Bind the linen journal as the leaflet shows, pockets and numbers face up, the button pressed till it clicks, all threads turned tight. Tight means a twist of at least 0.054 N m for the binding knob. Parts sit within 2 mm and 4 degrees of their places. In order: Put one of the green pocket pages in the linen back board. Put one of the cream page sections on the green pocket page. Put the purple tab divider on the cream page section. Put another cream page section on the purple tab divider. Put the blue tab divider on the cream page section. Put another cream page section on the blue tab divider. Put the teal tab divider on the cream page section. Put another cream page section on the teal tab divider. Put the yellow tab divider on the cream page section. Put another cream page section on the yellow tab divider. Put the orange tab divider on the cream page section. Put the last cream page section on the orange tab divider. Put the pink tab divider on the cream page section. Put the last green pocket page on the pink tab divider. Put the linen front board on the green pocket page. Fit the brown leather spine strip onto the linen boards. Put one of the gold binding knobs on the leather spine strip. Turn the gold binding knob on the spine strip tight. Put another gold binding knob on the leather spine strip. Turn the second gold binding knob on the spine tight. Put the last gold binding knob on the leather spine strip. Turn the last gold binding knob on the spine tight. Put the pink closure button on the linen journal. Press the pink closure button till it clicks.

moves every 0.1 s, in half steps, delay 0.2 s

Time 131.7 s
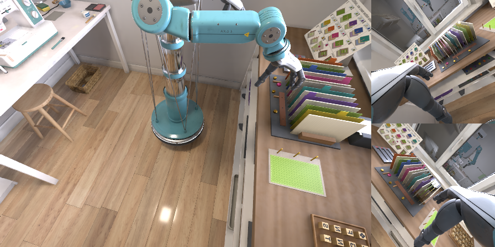C557 R576604357500600500600500495096t515488623i521606624m504606625e481552365 L552606456500600500400500504096t515512623i521394624m504394625e495564523

hold
R491512505502502501500t500506501i500494501m500494500 Lt500494501i500506501m500506500
R477532515502506504500t500511501i500489501m500488500 Lt500489501i500511501m500512500
R460554517501508508500t500511501i500488501m500488500 Lt500489501i500512501m500512500
R446570513497510513500t500512500i500488500m500488500 Lt500488500i500512500m500512500
R435576504495512516500t500512500i500489500m500488500 Lt500488500i500511500m500512500
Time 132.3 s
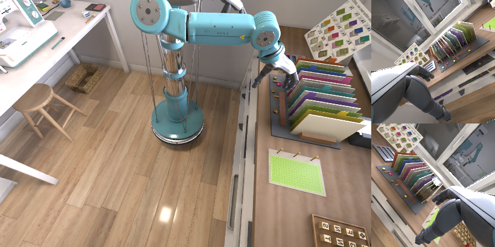C557 R571611359497600501600503492082t515498624i521595626m504596625e478554368 L552606456500600500400500504083t515502624i521405626m504404625e495564523

R429576496490510518500t500512500i500489500m500488500 Lt500488500i500511500m500512500
R425574491489508520500t500512500i500489500m500488500 Lt500488500i500511500m500512500
R422570488489508520500t500506500i500494500m500493500 Lt500489500i500511500m500512500
R420566487488508521500t501510499i500494499m500497499 Lt500490500i500512500m500512500
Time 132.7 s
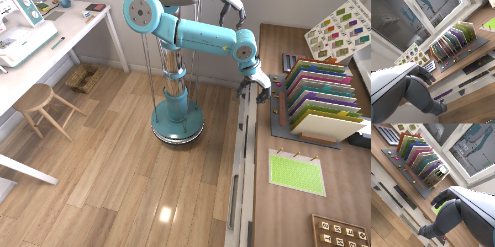C557 R555627358483599496597516484054t515512624i521581626m504581625e471556373 L552606456500600500400500504054t515488625i521419626m504419625e495564523

R418564487489506522500t500499500i500497500m500498500 Lt500491500i500513500m500512500
R416560489489504522500t500503500i500497500m500496500 Lt500490500i500513500m500512500
R415556490489504522500t500510499i500493499m500496500 Lt500490500i500507500m500511500
R413552493489504522500t502526494i500483496m500491498 Lt500489500i500507500m500506500
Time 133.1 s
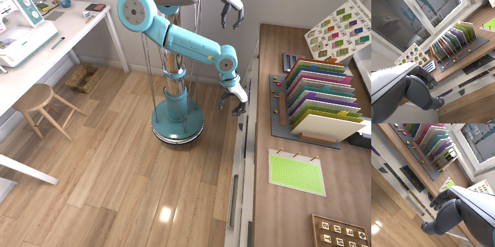C557 R537641355468594489593529478044t515517624i521575625m504577625e466556377 L552606456500600500400500504027t515476625i521435626m504434626e495564523

R410550493489502522500t500502500i500498500m500499500 Lt500496499i500505499m500502499
R420540494491500521500t499491502i500506502m500502501 Lt501484494i499514495m500507497
R439530496493500518500i500510502 Lt500499500i500501500m500501500
R463518498497500510500 Lt501490497i500506498m500503499
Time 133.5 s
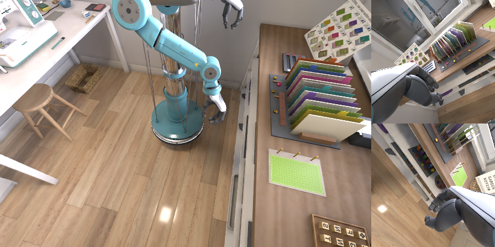C557 R520650354454587484587541474024t516530623i521567624m504572625e463557380 L552606456500600500400500504011t515467624i521442625m504440625e495564523

R484508500499500504500t500498500 Lt502484494i500509496m500505498
Lt500504501i500497501m500499501
Lt499508503i500493502m500496502
Lm500495502
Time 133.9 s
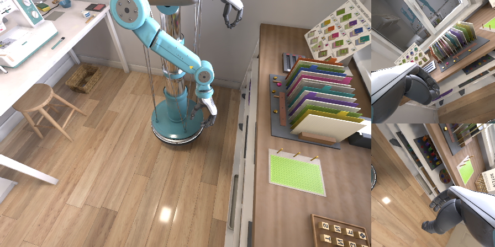C557 R512653353448584482584546473040t515519625i521574625m504575626e462557381 L552606456500600500400500504000t516457621i521448623m504446623e495564523

Le513500506
Le531498515
Le546494520
Le544492518
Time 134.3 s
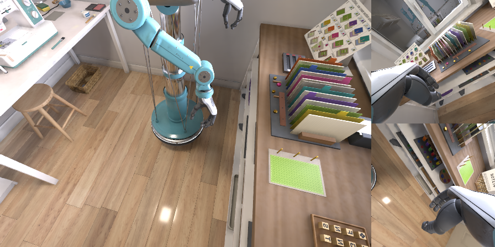C557 R513653353449584482584546473040t515519625i521574625m504575626e462557381 L552606456500600500400500504009t515465624i521441625m504441625e496564523

hold
hold
hold
hold
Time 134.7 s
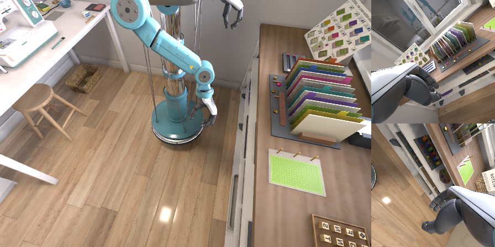C557 R513653353448584482584546473040t515519625i521574625m504575626e462557381 L552606456500600500400500504010t515466624i521441625m504441625e503563527

B501499497
B504495488
R501500498 B508490476
B513484464
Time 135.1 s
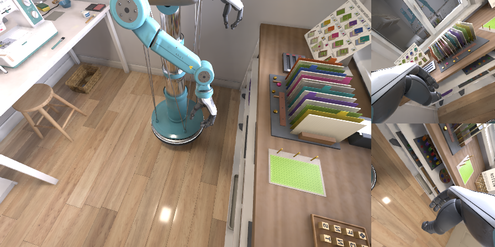C557 R511653352448584482584546471040t515519625i521574625m504575626e461557380 L552606454500600500400500506010t515466624i521441625m504441625e505563525

B516479453
B519475443
B521472436
B523470431
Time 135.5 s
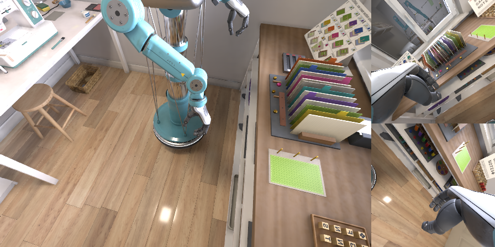C557 R503653341447584489580546462040t515519625i521574625m504575626e458557376 L556606438500600500402500518010t515466624i521441625m504441625e515563517

B523469428
B523468427
B523469428
B522470431
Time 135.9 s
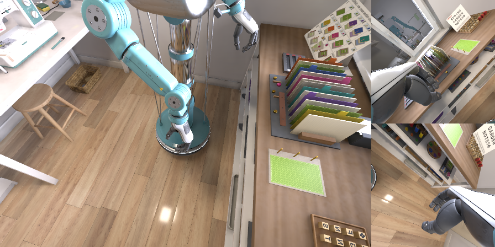C557 R485653325445584501570546445040t515519625i521574625m504575626e448557369 L557606408500600500408500539010t515466624i521441625m504441625e534563494

B521473437
B518477446
B515481455
B511485466
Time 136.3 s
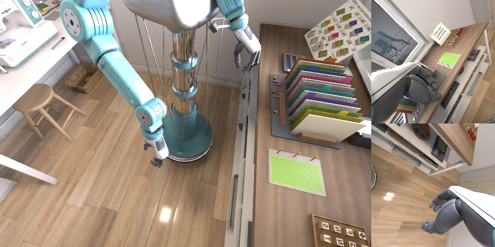C557 R464653313447584512557546432040t515519625i521574625m504575626e437557364 L552606379500600500418500557010t515466624i521441625m504441625e547563468

B507490478
B503496490
hold
hold
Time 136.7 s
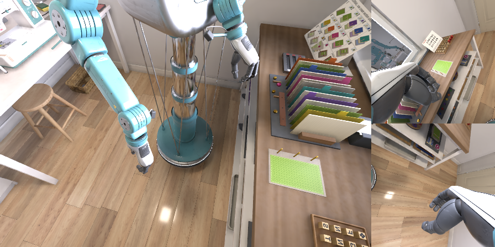C557 R454654310448584517550546427040t515519625i521574625m504575626e431557363 L547606367500600500423500564010t515466624i521441625m504441625e552563454

hold
hold
hold
R500504500 L500504500
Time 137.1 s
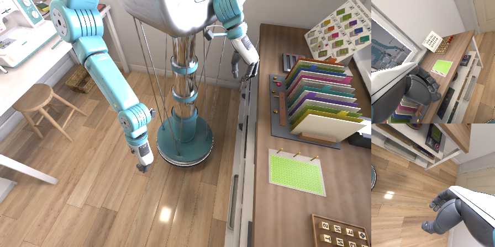C557 R454653310448584517550546427040t515519625i521574625m504575626e431557363 L547606368500600500423500564010t515466624i521441625m504441625e552563454

R502512501e500512500 L502512501e500512500
R502522501e499524502 L500522500e500524500
R500532500e499534502 L500532500e500534500
R498540499e502538501 L500540500e500538500
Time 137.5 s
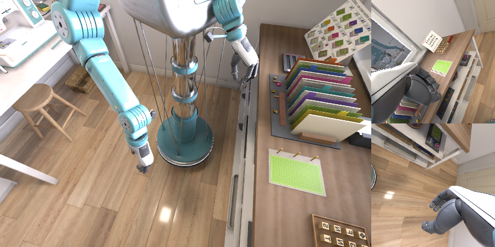C557 R454656310448584517550546427040t515519625i521574625m504575626e431559363 L548609368500600500423500564010t515466624i521441625m504441625e552565453

R500548500e506542499 L500548500e500542500
R500548500e506544499 L500550500e500542500
R500546500e504542498 L500546500e500542500
R500542500e501540498 L500542500e500542500
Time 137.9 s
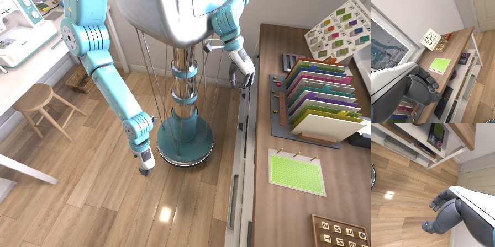C557 R454665310448584517550546427040t515519625i521574625m504575626e432566363 L547617368500600500423500564010t515466624i521441625m504441625e552572453

R500542500e500540500 L500542500e500542500
R500542500e502542501 L500542500e500542500
R500540500e500540500 L499540502e501542498
R500540500e500540500 L499540502e501542498
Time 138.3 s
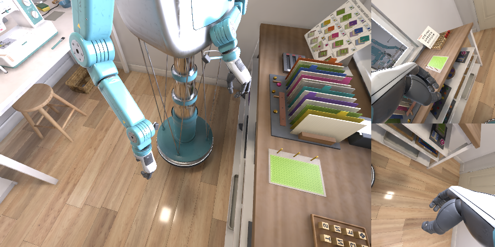C557 R454675310448584517550546427040t515519625i521574625m504575626e432577363 L548628368500600500423500564010t515466624i521441625m504441625e552583453

R497540500e500540500 L500540500e501542498
R499542502e500540500 L500542500e501542498
R500540500e500540500 L500540500e501542498
R500540500e501540498 L500540500e500542500
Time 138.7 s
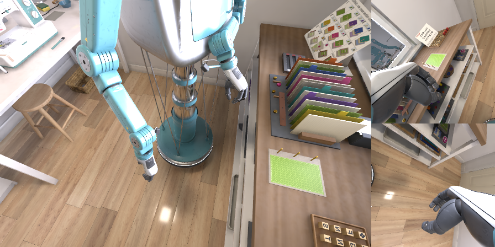C557 R454683310448584517550546427040t515519625i521574625m504575626e432584363 L547636368500600500423500564010t515466624i521441625m504441625e552590453

R500538500e500540500 L500538500e501542498
R500540500e500540500 L500540500e501542498
R500540500e503540500 L500540500e501542498
R500540500e503540500 L500540500e501542498
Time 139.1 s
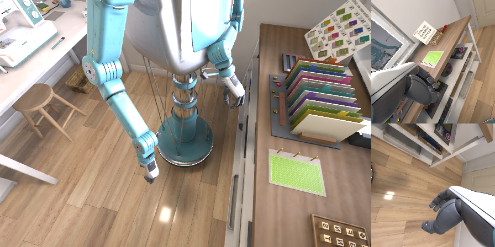C557 R454692310448584517550546427040t515519625i521574625m504575626e432592363 L547645368500600500423500564010t515466624i521441625m504441625e553599453

R500540500e501540498 L500542500e501542498
R500540500e501540498 L500542500e501542498
R500540500e501540498 L500540500e501542498
R500542500e503540500 L501540498e501542498
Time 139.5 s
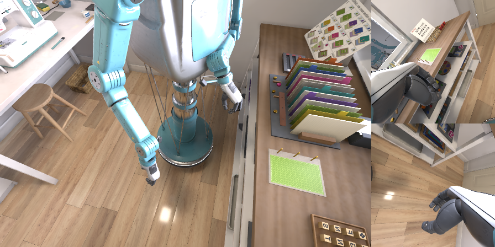C557 R454702310448584517550546427040t515519625i521574625m504575626e433603363 L547655368500600500423500564010t515466624i521441625m504441625e553611453

R500540500e503540500 L501540498e501542498
R501532498e497536500 L500532500e503542497
R502522501e493530502 L500520500e512534494
R500512500e496516502 L500510500e523516491
